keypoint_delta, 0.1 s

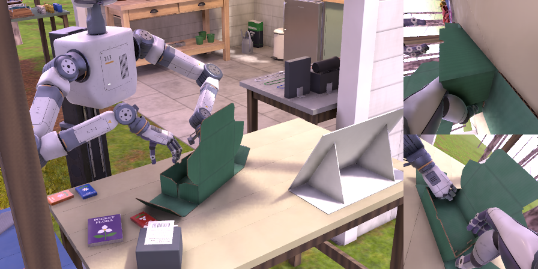R -157 745 1510, 12 99 2, 99 -12 3, 58, tips 15 -1 125, 21 72 125, 4 73 125, -12 73 122, -28 73 109. L 27 848 1632, 68 60 -43, 54 0 84, 0, tips 15 -36 124, 20 -49 125, 5 -50 124, -12 -50 121, -28 -51 109. Base. Camera 880, -2 40 92, 100 5 0

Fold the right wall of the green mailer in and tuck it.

R475500456528501497499495527t500509499i500498500m500497500r500497500l500499500 L501503501500500499500500499t504486496i499508497m500502499r500501500l500500500 B500500500
